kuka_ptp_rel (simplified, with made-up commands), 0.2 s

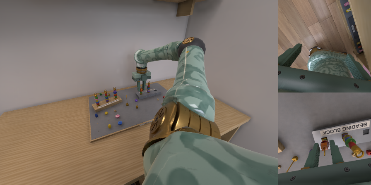R joints 38 113 -50 80 141 -86 44, 305 -696 926, 0 0 -100, -75 -66 -1, 26. L joints 9 -1 -16 98 37 -117 55, 384 147 582, 0 0 -100, 0 -100 0, 110. Torso joints 230. Base. Head -74 32. Camera 139 -86 1286, 24 -82 -53, -96 -28 0

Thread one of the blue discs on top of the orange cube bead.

R: PTP_REL {A1 -0.24, A2 0.48, A3 0.97, A4 -0.26, A5 0.76, A6 -1.23, A7 0.32}
